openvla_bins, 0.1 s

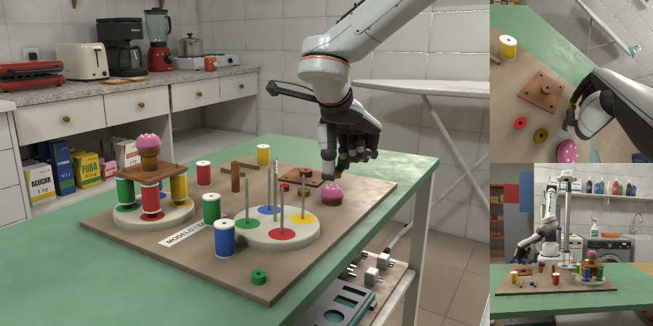R 200 33 907, 2 95 30, 56 -26 78, 5, tips 24 47 154, 25 84 156, 9 61 101, -14 57 91, -30 56 82. Camera 339, -2 -95 -30

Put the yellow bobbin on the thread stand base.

121 122 113 128 118 125 0 128 128 128 129 127 128 128 128 127 128 128 127 128 128 127
